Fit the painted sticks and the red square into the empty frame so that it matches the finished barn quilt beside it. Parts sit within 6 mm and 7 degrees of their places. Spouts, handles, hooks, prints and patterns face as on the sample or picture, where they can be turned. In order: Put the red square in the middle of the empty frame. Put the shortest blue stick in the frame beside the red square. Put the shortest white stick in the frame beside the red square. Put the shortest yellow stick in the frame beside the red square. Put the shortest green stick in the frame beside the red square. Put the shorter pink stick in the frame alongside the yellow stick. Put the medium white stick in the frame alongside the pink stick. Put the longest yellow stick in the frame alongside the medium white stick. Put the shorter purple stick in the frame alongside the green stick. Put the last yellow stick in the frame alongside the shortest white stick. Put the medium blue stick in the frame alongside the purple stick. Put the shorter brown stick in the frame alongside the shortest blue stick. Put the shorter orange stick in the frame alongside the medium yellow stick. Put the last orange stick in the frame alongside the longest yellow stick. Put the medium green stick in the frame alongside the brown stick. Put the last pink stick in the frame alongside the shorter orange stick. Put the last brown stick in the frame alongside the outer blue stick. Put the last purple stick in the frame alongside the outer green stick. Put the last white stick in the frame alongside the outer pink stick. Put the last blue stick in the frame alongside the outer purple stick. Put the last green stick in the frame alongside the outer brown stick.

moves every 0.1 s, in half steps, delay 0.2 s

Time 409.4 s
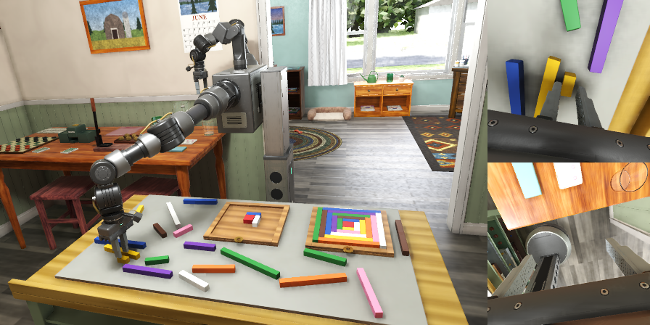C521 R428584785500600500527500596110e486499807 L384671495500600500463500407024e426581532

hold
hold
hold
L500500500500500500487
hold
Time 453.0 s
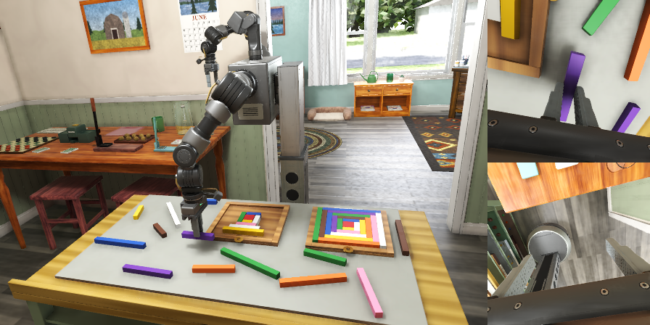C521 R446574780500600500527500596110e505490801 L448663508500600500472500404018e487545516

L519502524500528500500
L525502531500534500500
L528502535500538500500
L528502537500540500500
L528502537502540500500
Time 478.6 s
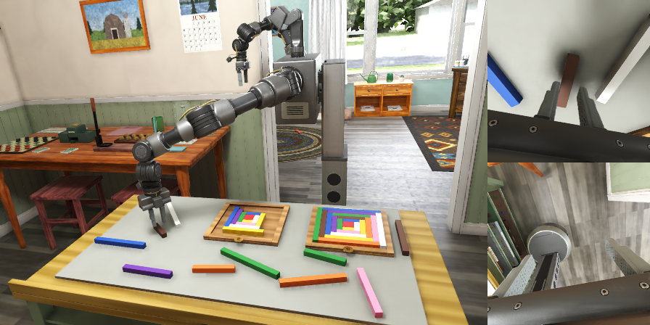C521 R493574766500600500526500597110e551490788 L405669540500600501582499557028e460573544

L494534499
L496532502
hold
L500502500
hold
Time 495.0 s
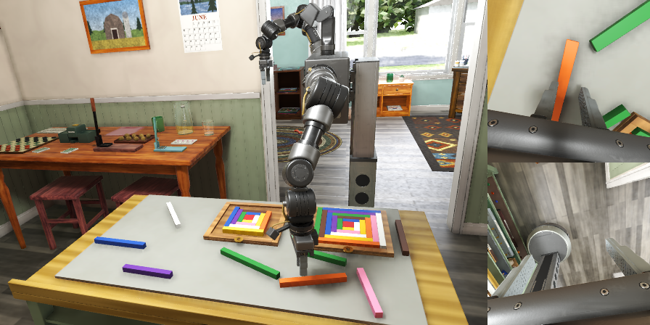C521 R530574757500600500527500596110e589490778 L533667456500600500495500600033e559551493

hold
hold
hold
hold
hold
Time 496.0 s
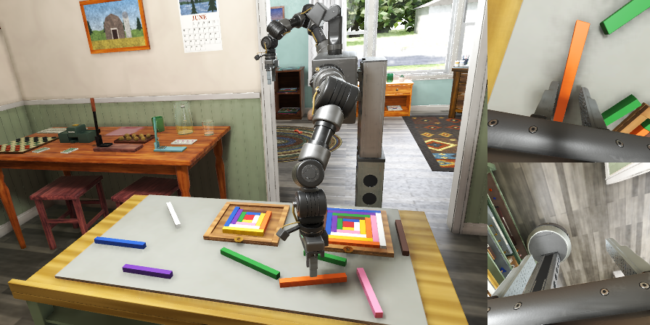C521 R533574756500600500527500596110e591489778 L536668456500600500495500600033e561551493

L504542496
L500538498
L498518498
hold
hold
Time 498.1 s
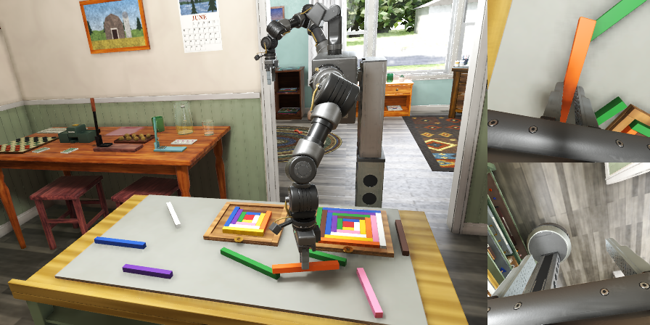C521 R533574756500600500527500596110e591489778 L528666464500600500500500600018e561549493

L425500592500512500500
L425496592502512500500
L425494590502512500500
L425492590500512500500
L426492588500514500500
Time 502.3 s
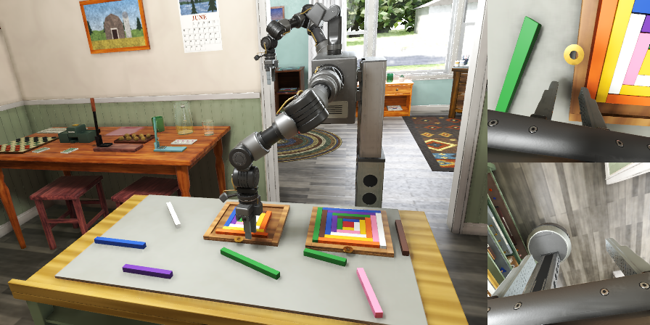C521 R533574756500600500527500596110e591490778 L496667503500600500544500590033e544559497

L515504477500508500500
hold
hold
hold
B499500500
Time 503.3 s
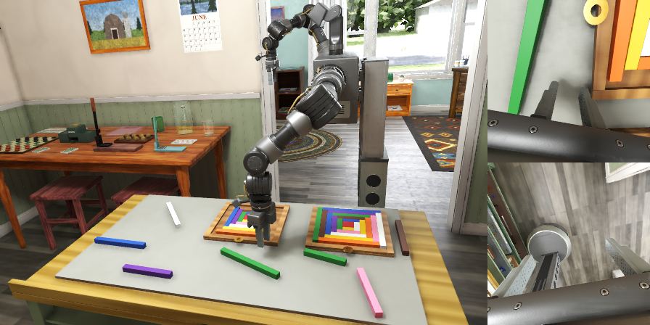C521 R538575755501600500527500596110e598490776 L507668494501600499552500586033e555557494

B438500501
B438500501
B442500501
B450500501
B462500501
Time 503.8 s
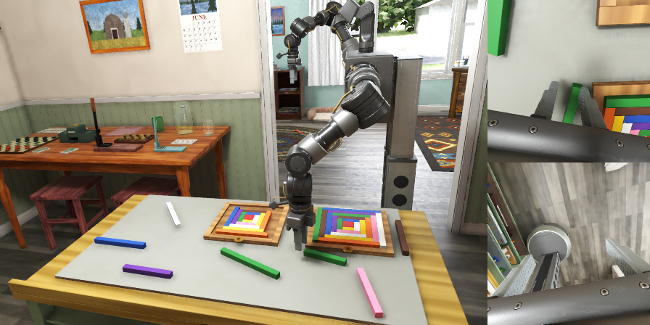C521 R570574746500600500526500596110e628490767 L539668485500600500551500586033e585557485

B475500500
B489500500
hold
hold
hold
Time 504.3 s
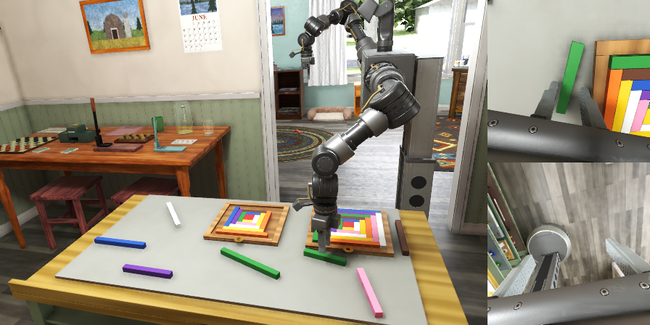C521 R581574743500600500526500596110e638490764 L550667482500600500551500586033e596557482

hold
hold
hold
hold
L498504500
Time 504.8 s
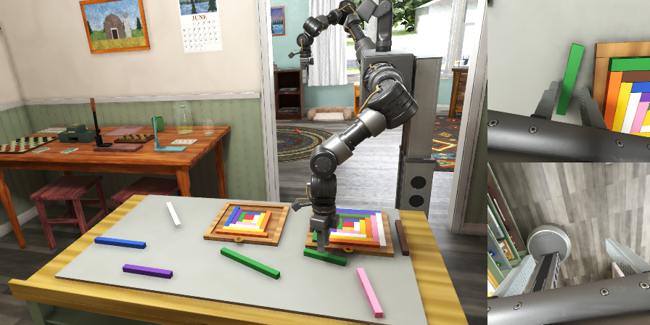C521 R580574743500600500526500596110e638489764 L550667482500600500551500586033e596557482

L500522500
L502540500
L502536500
L500518500
hold
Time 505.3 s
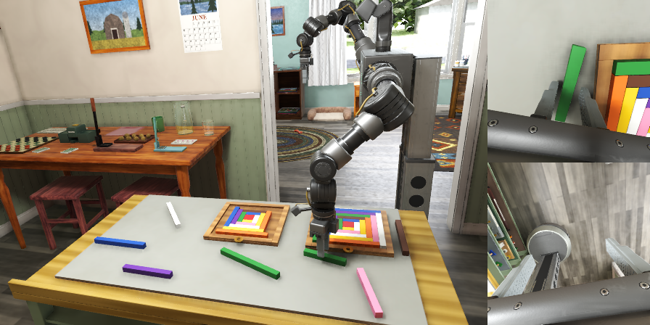C521 R580574743500600500526500596110e638490764 L550673482500600500551500586033e593560483

hold
L502498500500500500478
hold
hold
hold
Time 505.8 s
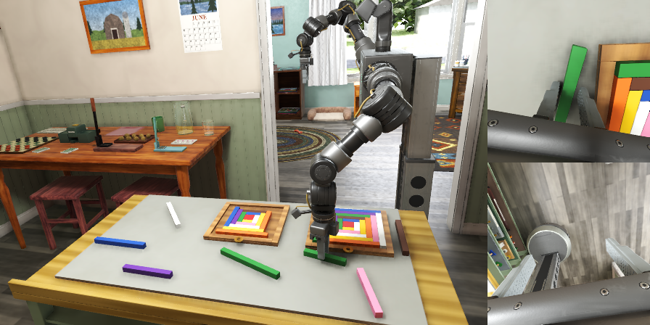C521 R580574743500600500526500596110e638490764 L550674482500600500551500586019e593560483

L498498500
L500480500
L498462502500500500490
L495452509
L487458523500498500500
L473474541500496500500
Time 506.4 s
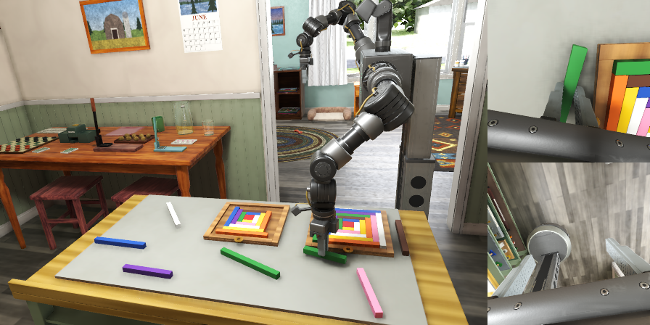C521 R580574743500600500526500596110e638490764 L549669482500600500551500586018e596557482

L459490562500494498500
L449500581500492498500
L439502594500492500500
L437500600500492500500
L436500602500490500500
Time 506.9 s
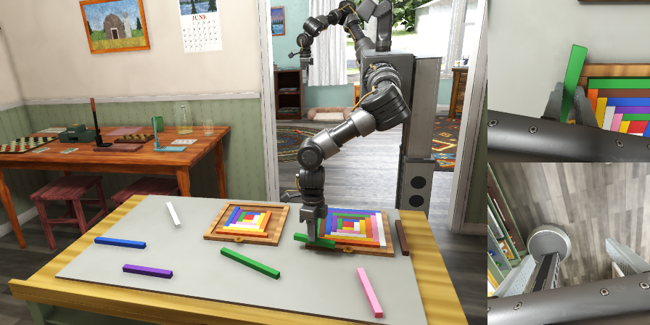C521 R580574743500600500526500596110e638490764 L540664496500600500547500588018e588561485

L436500602500490500500
L436500602500490500500
L437500600500490500500e426524552
L435500599500490500500
L435498597500492500500
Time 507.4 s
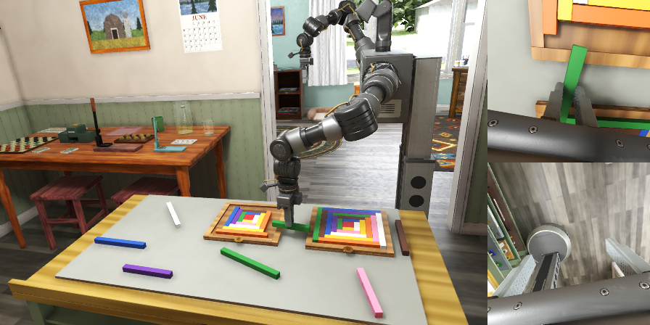C521 R580574743500600500526500596110e638489764 L524664522500600500539500592018e569570496

L438500600500492500500
L438500600500490500500e429514577
L439500598500490500500e428502583
L442498588500492502500e437492577
L451500575500494502500e448492571
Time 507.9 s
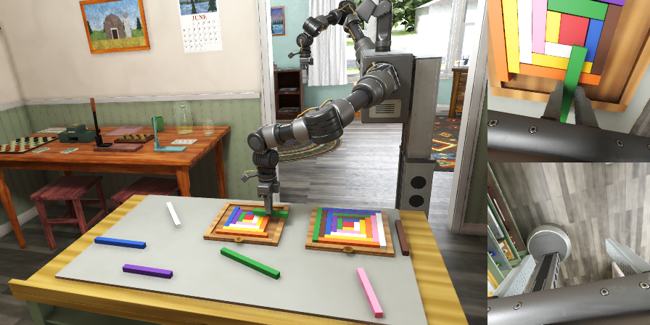C521 R580574743500600500526500596110e638489764 L508665547501600500531500595018e550574515

L468506553500494500500e466498553
L478510534
L490508515
hold
L500500500
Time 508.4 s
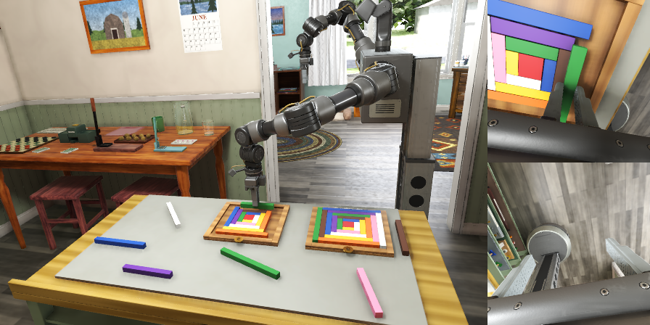C521 R580574743500600500526500596110e638490764 L498666561500600500527500596018e541574527

hold
hold
L502510502
L500522502
L498524500
L496516498500500502500
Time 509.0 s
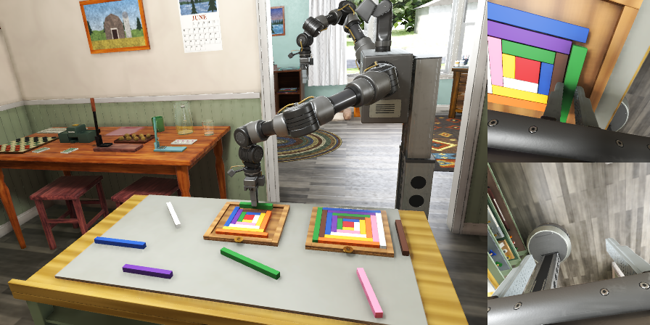C521 R580574743500600500526500596110e638490764 L498667562500600500527500596018e541575528

L496508498
L496504498500500500510
L498502498
hold
hold
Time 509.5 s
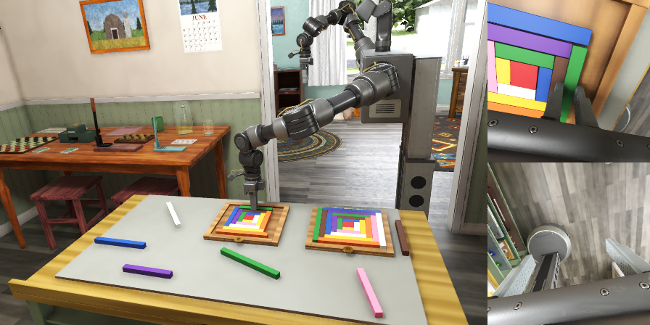C521 R580574743500600500526500596110e638490764 L497671561500600500527500596022e541576529

L500498500
L502486496500498500500
L507474491500494500500
L517476474500488500500
L529490453500480500500
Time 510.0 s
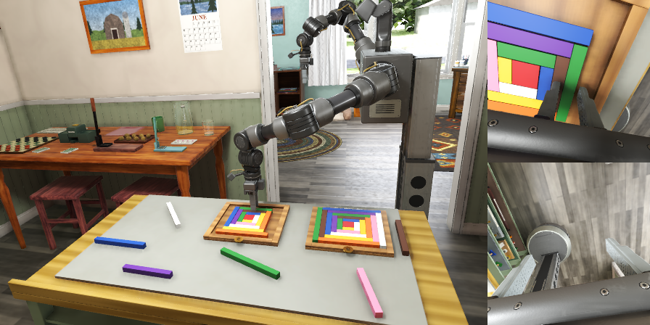C521 R580574743500600500526500596110e638490764 L498668561500600500525500597028e542575527

L544500428500470500500
L552502413500464500500
L557500408500460500500
L559500408500460500500
L559498408500460500500
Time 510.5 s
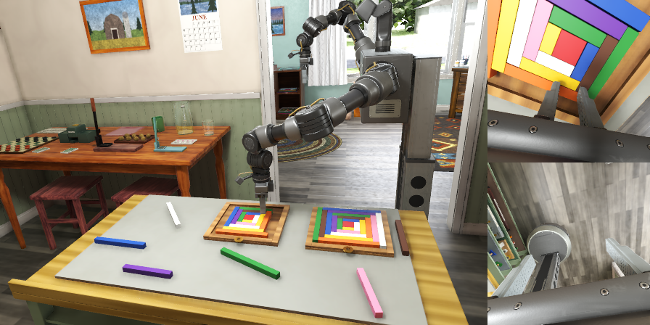C521 R580574743500600500526500596110e638490764 L508667543500600500499500600028e553573511

L559500408500460500500
L557500408500460500500
L557500408500460500500
L557500408500460500500
L559500408500460500500
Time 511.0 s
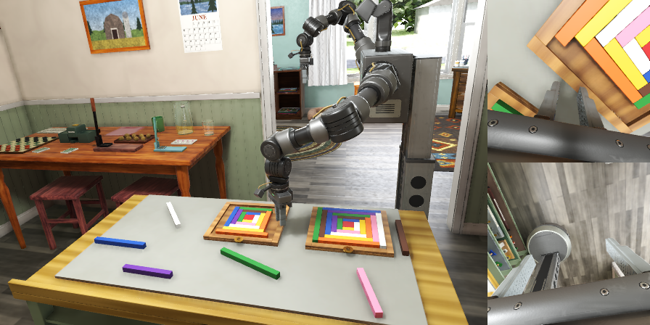C521 R580574743500600500526500596110e638490764 L523667520500600500464500593028e571569495

L559500406500458500500
L559500408500460500500
L556500410500460500500
L557500408500460500500
L557506406500460500500
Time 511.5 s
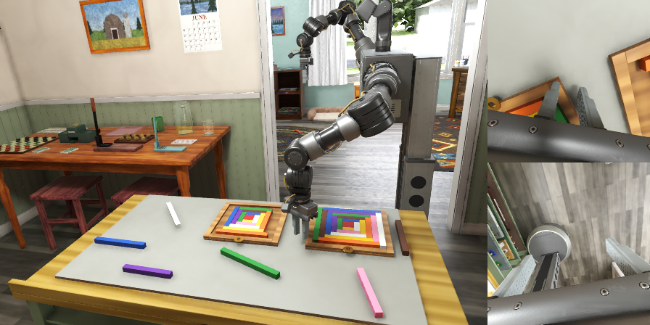C521 R580574743500600500526500596110e638490764 L538667496500600500434500575028e587562486

L557512408500460500500
L559510408500460500500
L557504408500460500500
L559500408500460500500
L559500408500460500500
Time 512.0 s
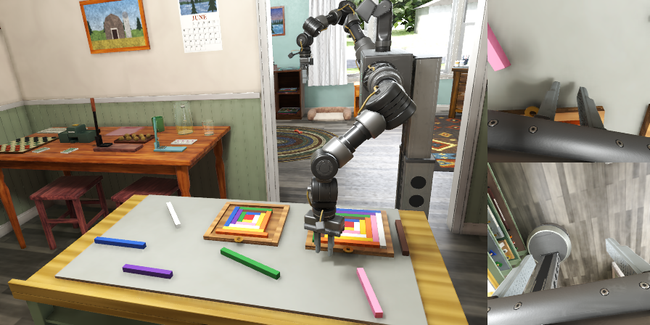C521 R580574743500600500526500596110e638490764 L553669473500600500412500547028e597557482

L559498408500460502500
Re500500500 L556498410500460500500e519500496
L549498419500464500500
L540500430498470500500
L532500451498480500500
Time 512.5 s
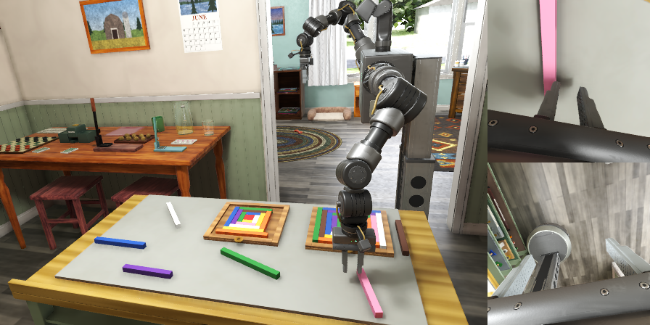C521 R580574743500600500526500596110e638490764 L567669450500600501401499514028e602555481

L520498468498486500500
L510498485
L502500496500498500500
L500500500
hold
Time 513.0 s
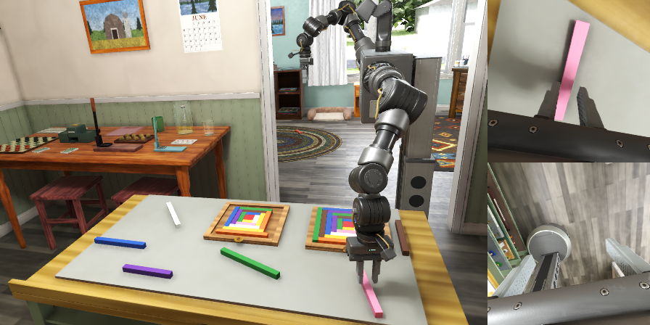C521 R580574743500600500526500596110e638490764 L571669442500600500400500503028e601556481

hold
L503500494
L505502489
L503518490
L500534496
L500530500
L500514500
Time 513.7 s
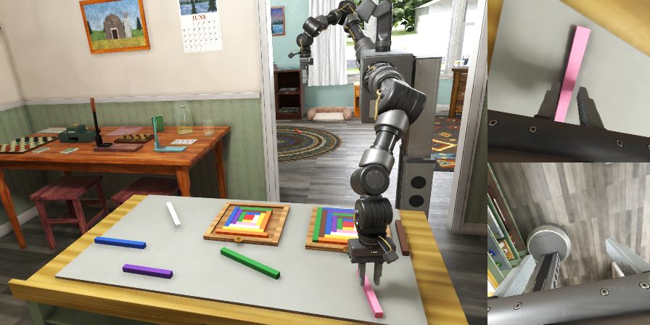C521 R580574743500600500526500596110e638490764 L572671441500600500400500503028e599559481

hold
hold
hold
L500500500500498500483
hold
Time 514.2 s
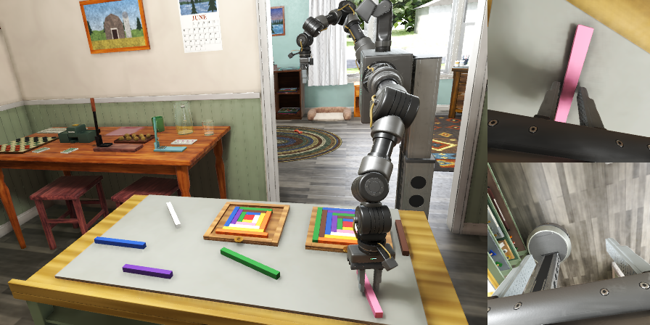C521 R580574743500600500526500596110e638490764 L572674441500600500400500503028e598560482

L500500500500500500500
hold
hold
hold
L500488500
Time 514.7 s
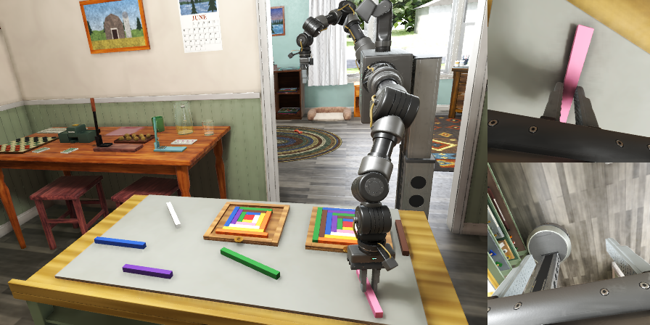C521 R580574743500600500526500596110e638490764 L572674441500600500400500502018e598560482

L500468500
L497458506
L492464515
L482476532500502500500
L468486549500504500500
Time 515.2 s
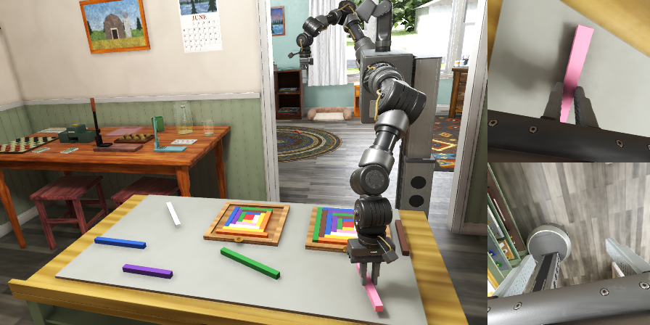C521 R580574743500600500526500596110e638490764 L571667442500600500400500502018e602555481

L456492568500506500500
L446492583500506500500
L443492592500506498500
L441494598502508498500
L441498596502508500500
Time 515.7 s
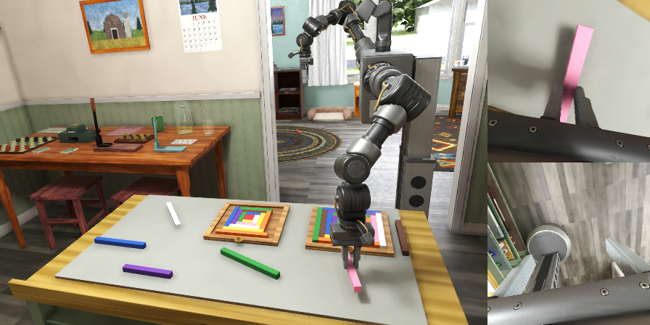C521 R580574743500600500526500596110e638489764 L560665459500600499400500507018e602553480

L441502596502506500500
L441502594500506500500
L441500596500508500500
L441498596500508500500
L441500594500506500500
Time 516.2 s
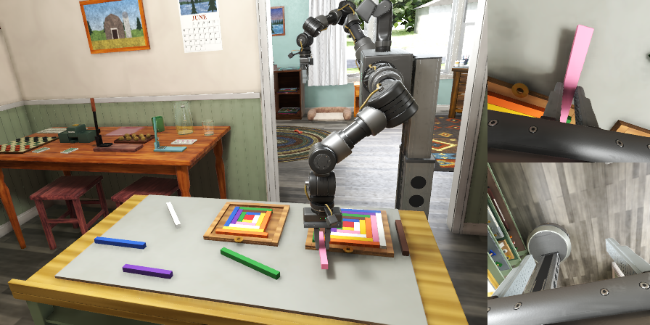C521 R580574743500600500526500596110e638489764 L545664484500600500401500513018e594558483

L441500594500506500500
L441500594500506500500
L441500594500506500500e432524535
L439500596502508500500
L439498596500508500500
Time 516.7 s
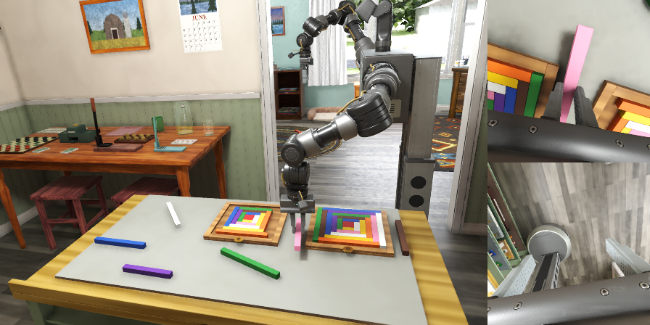C521 R580574743500600500526500596110e638490764 L530665507500600500402500519018e580565489

L443500594500506500500
L446500589500506500500
L451500579500506500500
L463502562
L475508541500502500500
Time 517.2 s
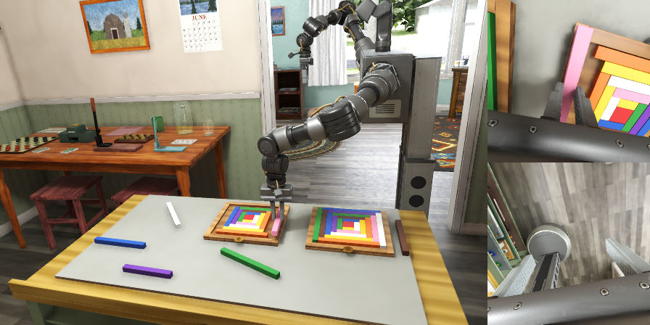C521 R580574743500600500526500596110e638490764 L516664530500600500403500525018e562571501

L485510523500502500500
hold
L500502502
hold
hold
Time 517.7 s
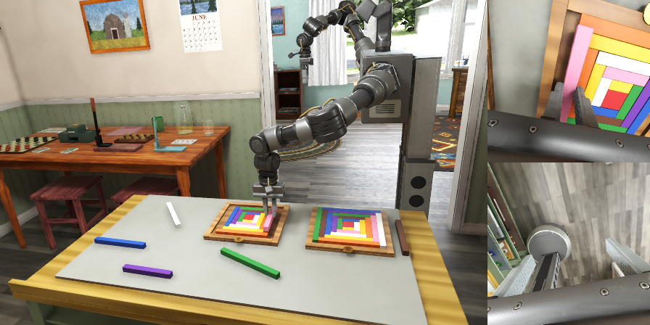C521 R580574743500600500526500596110e638490764 L512666536500600500403500526018e558573506

L502500504
L503502508
L503512508
L502520504
L498520500
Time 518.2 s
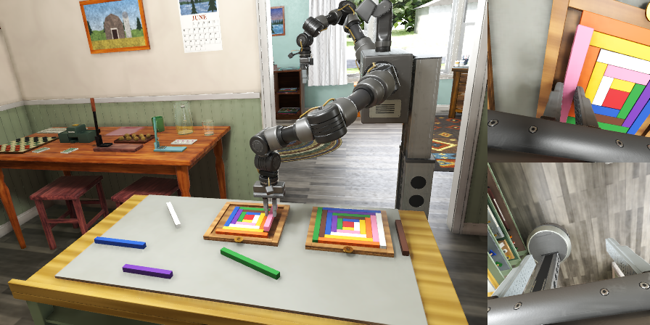C521 R580574743500600500526500596110e638490764 L512667538500600500403500526018e558573506

L496514498
L496510498
L498506498500502500510
hold
L500500500
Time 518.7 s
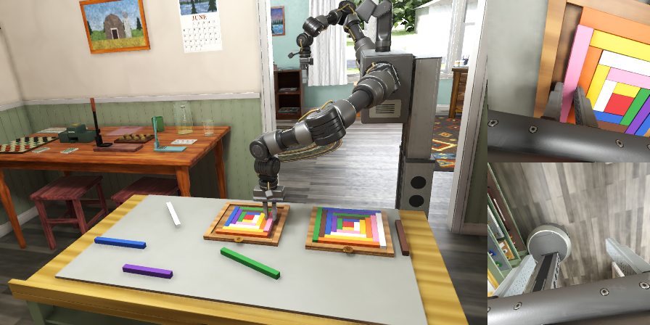C521 R580574743500600500526500596110e638490764 L512671537500600500404500526018e557575507

hold
L500498500
L504486498
L513474495
L533476490
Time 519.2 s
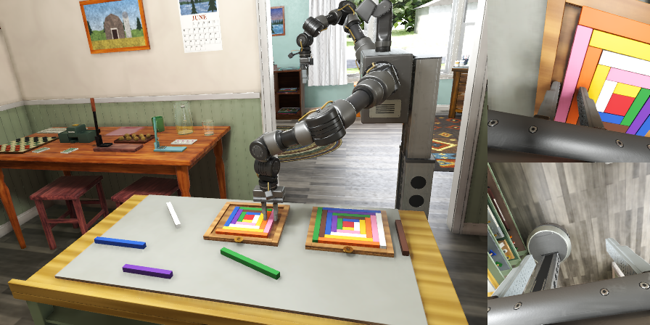C521 R580574743500600500526500596110e638490764 L512670537500600500404500527028e557575507

L556490482
L582500473
L600502467
L609500464
L611500464
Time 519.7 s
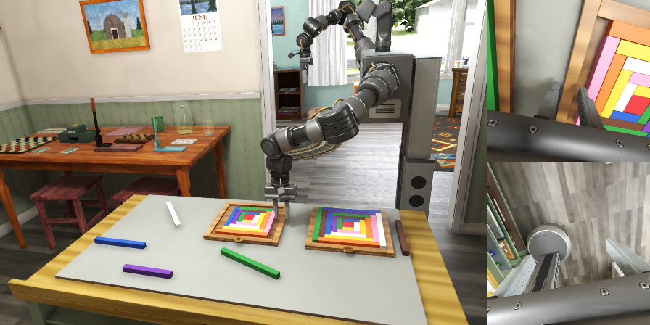C521 R580574743500600500526500596110e638490764 L527667532500600499404500527028e568571497

L608500466
L610500466502498500500
L608500466
L609500464
L609500464
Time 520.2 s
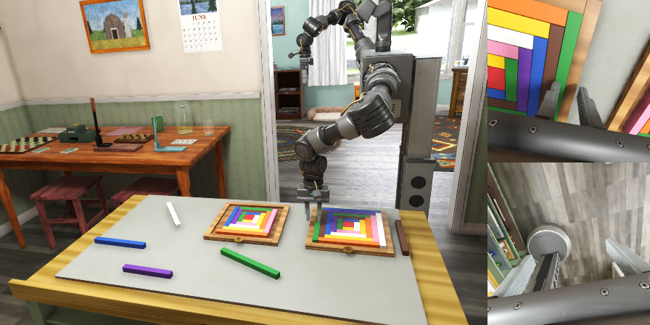C521 R580574743500600500526500596110e638490764 L556667523499600500403499526028e588562485

L611500464
L611500464e570452482
L608500466e568456487
L608500466500500500500e565454491
L611500464e557454496
